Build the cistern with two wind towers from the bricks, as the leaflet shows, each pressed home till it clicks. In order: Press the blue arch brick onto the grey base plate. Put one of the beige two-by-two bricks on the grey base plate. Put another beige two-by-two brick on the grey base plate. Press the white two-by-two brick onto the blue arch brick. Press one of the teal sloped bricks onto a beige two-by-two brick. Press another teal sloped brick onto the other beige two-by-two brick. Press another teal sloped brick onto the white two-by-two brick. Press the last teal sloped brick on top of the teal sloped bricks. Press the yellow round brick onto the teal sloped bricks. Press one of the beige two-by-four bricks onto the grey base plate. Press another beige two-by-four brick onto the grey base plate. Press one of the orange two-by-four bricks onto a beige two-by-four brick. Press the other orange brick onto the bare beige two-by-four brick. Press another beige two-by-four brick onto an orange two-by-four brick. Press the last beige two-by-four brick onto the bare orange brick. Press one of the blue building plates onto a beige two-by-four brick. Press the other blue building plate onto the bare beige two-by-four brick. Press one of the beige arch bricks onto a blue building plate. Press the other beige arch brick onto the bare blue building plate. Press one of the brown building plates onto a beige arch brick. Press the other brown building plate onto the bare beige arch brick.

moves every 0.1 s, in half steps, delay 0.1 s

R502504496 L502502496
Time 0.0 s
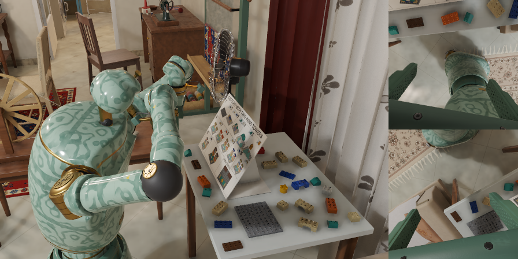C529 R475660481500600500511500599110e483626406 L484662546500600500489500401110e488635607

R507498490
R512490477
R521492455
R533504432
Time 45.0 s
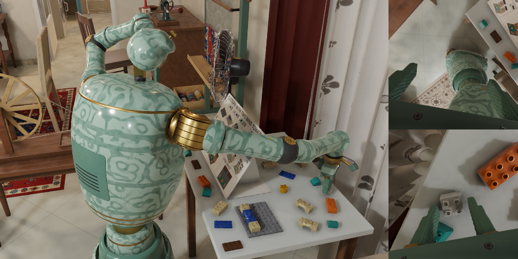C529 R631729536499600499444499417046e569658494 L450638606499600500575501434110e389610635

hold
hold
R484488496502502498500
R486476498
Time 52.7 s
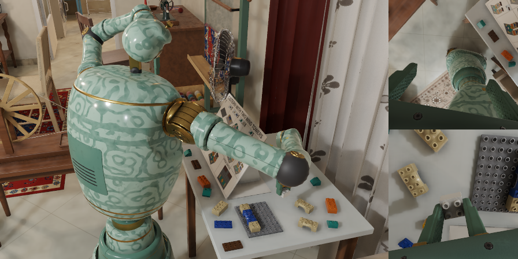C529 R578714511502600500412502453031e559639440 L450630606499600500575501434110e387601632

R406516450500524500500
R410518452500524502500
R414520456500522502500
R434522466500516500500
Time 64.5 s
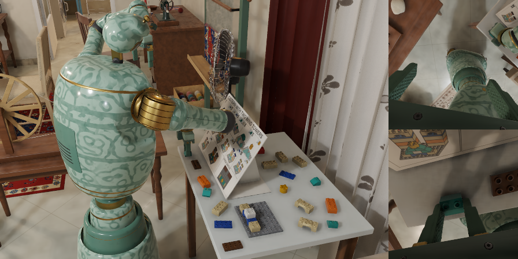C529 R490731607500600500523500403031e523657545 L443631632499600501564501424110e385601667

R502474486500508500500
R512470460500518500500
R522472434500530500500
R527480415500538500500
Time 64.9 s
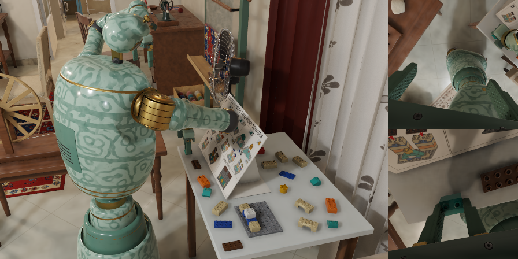C529 R492727604500600500516500401031e527655541 L443631632499600501564501424110e385601667

R530488404498542500500
R531492400498546500500
R531494400498546500500
R531496400498546500500
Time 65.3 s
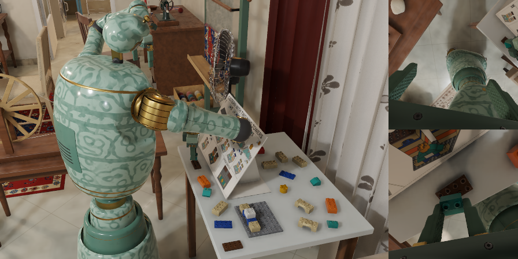C529 R499723584500600501485501401031e536655522 L443631632499600501564501424110e385602667

R534494402498546500500
R534494404498546500500
R536494403498546498500
R538496403498546498500
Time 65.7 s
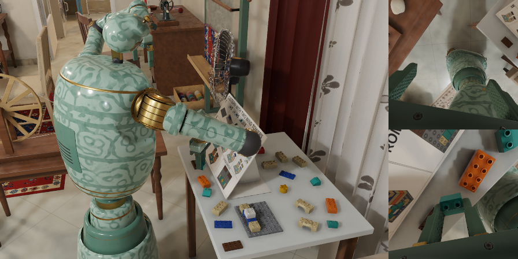C529 R506721564499600501452501412031e539655499 L443631632499600501564501424110e385602667

R541494409498544500500
R545494408498544500500
R546494406498544500500
R548494404500546500500
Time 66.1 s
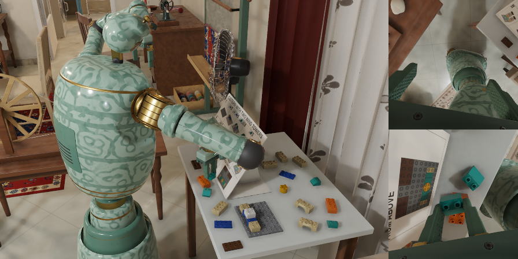C529 R516719544500600500425500434031e536650474 L443631632499600501564501424110e385602667

R550494403500544498500
R545494400498542498500
R543494400498538500500
R551492413500530500500
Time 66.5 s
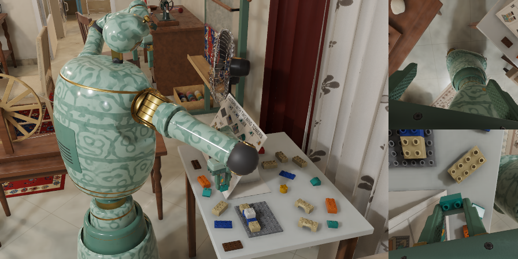C529 R527717523500600500408500462031e527638452 L443631632499600501564501424110e385602667

R562492432500522498500
R570496453
R570500469
R550510482
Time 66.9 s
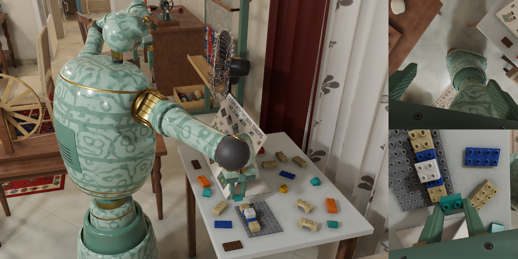C529 R540716508500600500402500478031e520628443 L443631632499600501564501424110e385601667

R525518490
R507514495
hold
R497502496
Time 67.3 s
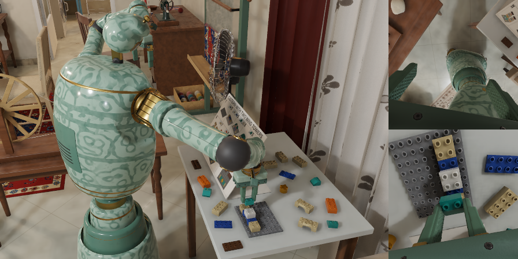C529 R548718506500600500403500478031e520629444 L443631632499600501564501424110e385601667

hold
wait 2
R494504499500502500500
R490508500
R491516497
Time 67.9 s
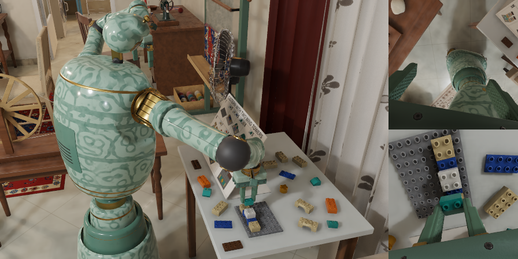C529 R547718506500600500402500478031e520629444 L443631632499600501564501424110e385601667

R495522495
R497526494
R497524494
R497516494
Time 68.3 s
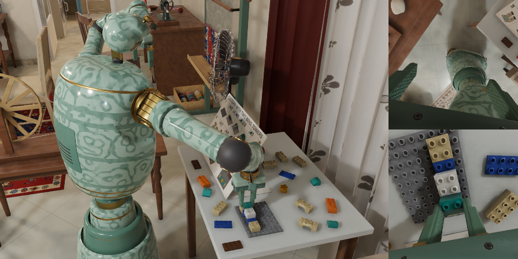C529 R547723506500600500402500478031e521630444 L443631632499600501564501424110e385601667

R497508494
R499506496
R500508498
R498512498
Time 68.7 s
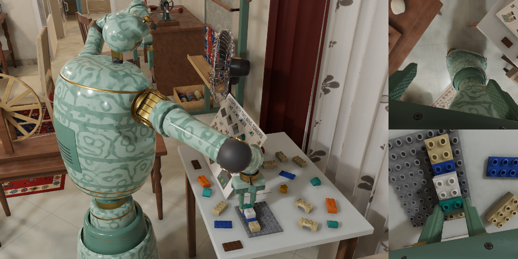C529 R547724506500600500402500478031e521631445 L443631632499600501564501424110e385601667

R498516498
R496518499
R496518499
hold
hold
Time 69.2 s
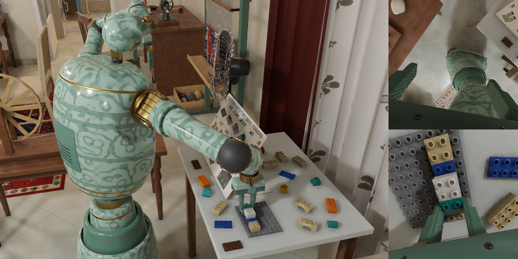C529 R547725506501600500402500479031e522632445 L443631632500600501564501424110e385601667

hold
R496510499
R496502499500500502512
R498500498
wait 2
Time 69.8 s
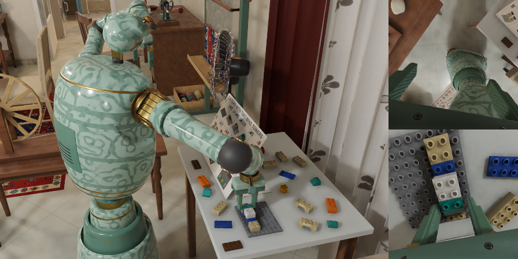C529 R547725506499600500402499478043e522632445 L443631632499600501564501424110e385602667

R498498498
R498486498
R495468497500496498500
R485446496500482498500
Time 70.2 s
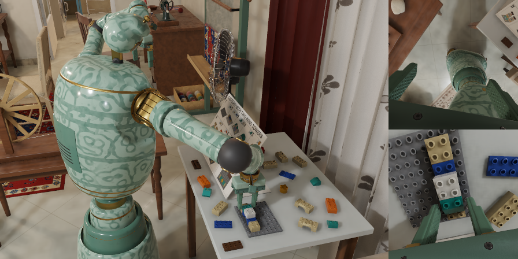C529 R547724506499600500402499478043e521631445 L443631632499600501564501424110e385601667

R471436494500464500500
R458448492500446502500
R452472491500434502500
R456490491500438500500
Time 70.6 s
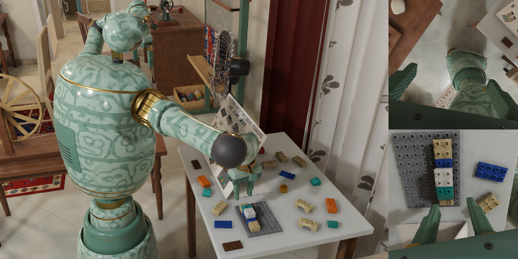C529 R541711505500600500411500454043e517624440 L443631632499600501564501424110e385601667

R462500492500448500500
R473504494500462502500
R479506495500472502500
R481508497500466500500e516528510 Le514504502
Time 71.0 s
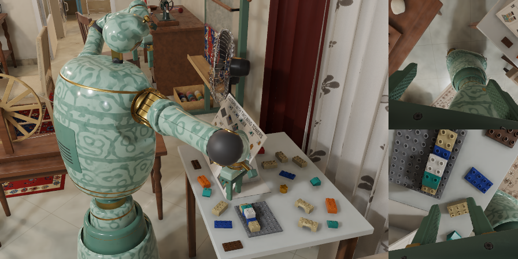C529 R533710504500600500436500423043e515621439 L443631632499600501564501424110e385601667

R477510497500454500500
R476510504500440500500
R473512508500430500500
R476512518500426500500
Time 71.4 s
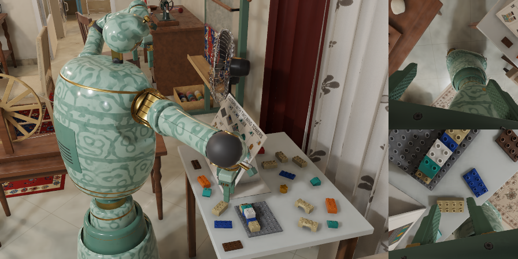C529 R529711504500600500466500406043e514623438 L443631632499600501564501424110e385602667

R482514527500426500503
R486514539502426502500
R485514547502426502500
R478514554500426500500
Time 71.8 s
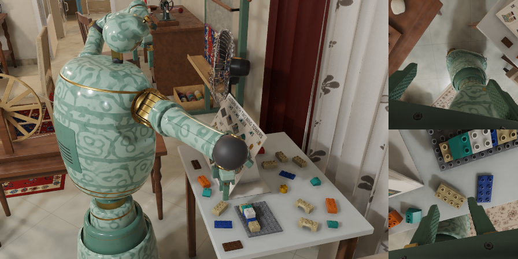C529 R525714511499600500521500402046e519628442 L443631632499600501564501424110e385602667

R473514559500426498500
R469514561500426500500e550564575
R463514562500426500500e547560582
R460516555502428500500e541550581
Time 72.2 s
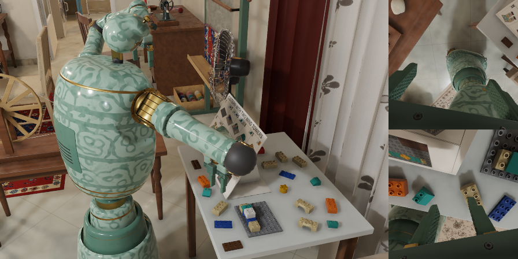C529 R520716524499600500571500429046e527639453 L443631632499600501564501424110e385601667

R458520543502434500500
R463522524500454500500
R471522508500474500500
R482516499500488500500
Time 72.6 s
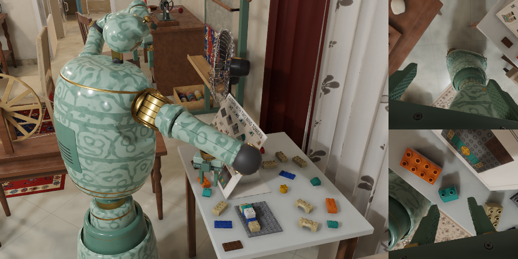C529 R512720534500600500595500469046e533647465 L443631632499600501564501424110e385602667

hold
hold
hold
hold
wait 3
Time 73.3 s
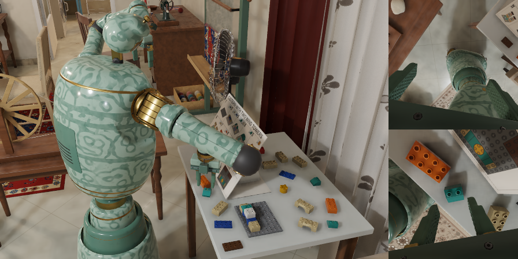C529 R510722534500600500597500474046e533649466 L443631632499600501564501424110e385602667

R500514498
R504524499
R502532500
R500538498
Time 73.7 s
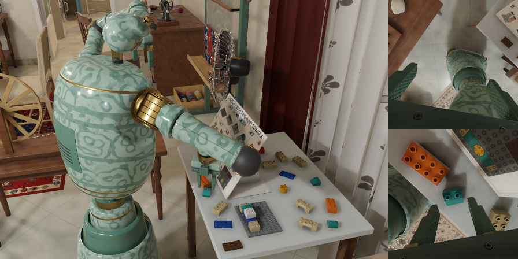C529 R511725534500600500597500474046e533650466 L443631632499600501564501424110e385602667

R498536498
R498528498
hold
hold
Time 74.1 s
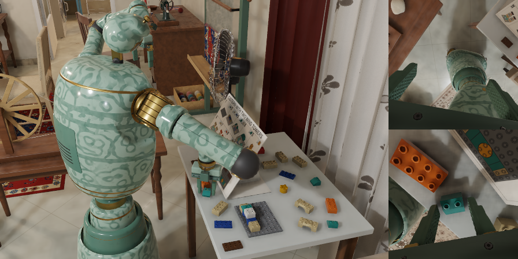C529 R511732534500600500596500474046e532653467 L443631632499600501564501424110e385602667

R498502498
R498502498500500500460
R498502498500500500460
R500502498500500500460
hold
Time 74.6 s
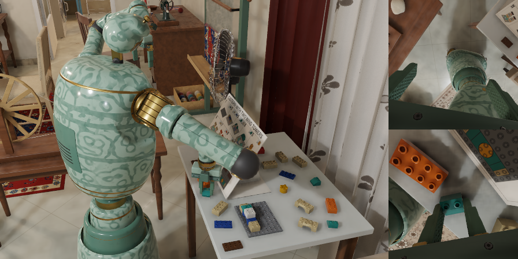C529 R511732534500600500596500474031e532653468 L443631632499600501564501424110e385602667

R502494498
R508482499
R524470488500494498500
R547464466500488500500
